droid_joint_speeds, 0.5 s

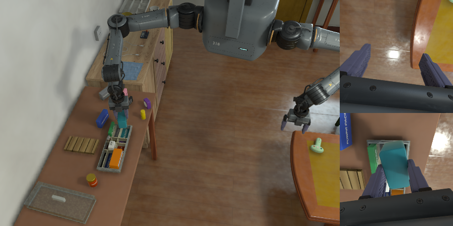R joints 85 64 -99 91 -77 -2 90, 471 -440 808, 0 0 -100, -45 90 0, 42. L joints 64 97 -106 137 -56 -27 129, 187 399 746, 0 0 -100, -14 99 0, 94. Torso joints 579. Base. Camera 1331 202 1974, -62 -26 -74, -37 93 -2

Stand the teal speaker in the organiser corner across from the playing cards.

[-0.06, -0.12, 0.03, -0.12, 0.03, -0.02, 0.35, 0.59, 0.00, 0.00, 0.00, 0.00, 0.00, 0.00, 0.00, 0.00, 0.000, 0.000, 0.000, 0.000]
